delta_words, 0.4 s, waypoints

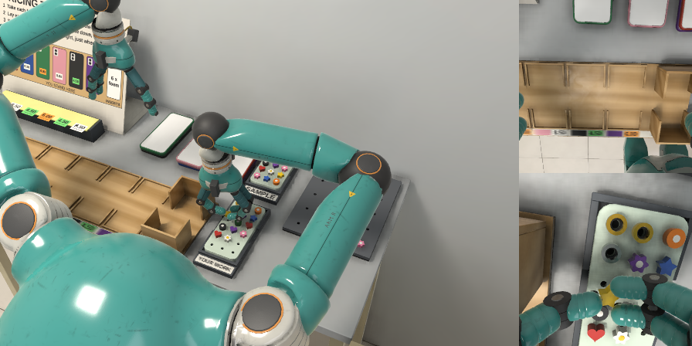R -72 886 799, 9 100 -2, 97 -9 -21, 6, tips 0 -11 129, 12 12 131, -12 11 131. L -290 682 943, 0 100 0, 90 0 -45, 126, tips 0 75 145, 12 -74 147, -12 -74 147. Base. Camera 928, 0 69 72, 100 0 0

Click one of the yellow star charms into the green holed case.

R left 2 down 13 away 1 tipright 1 close 6t500501499i500496498m500496498 L left 1 down 1 B500500500
